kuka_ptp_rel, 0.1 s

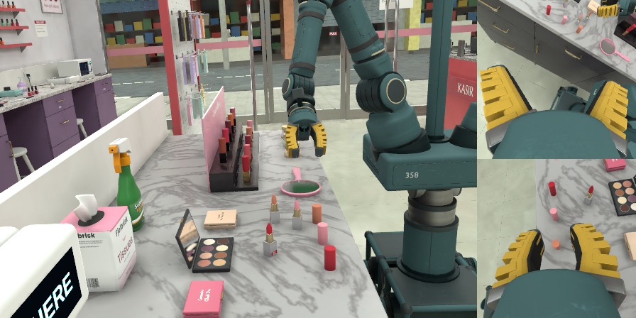R joints 58 -2 3 142 101 34 25, 371 -427 172, 80 2 -60, 2 -100 0, 37. L joints -20 2 -3 121 34 43 106, 431 11 349, 18 -73 -66, -94 -33 11, 87. Torso joints 107. Camera 1329 -518 454, -95 -7 -29, -5 100 -7

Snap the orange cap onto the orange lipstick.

R: PTP_REL {A1 -1.41, A2 3.77, A3 0.31, A4 0.53, A5 9.58, A6 0.13, A7 -8.54}
R: GRIP(35.9)
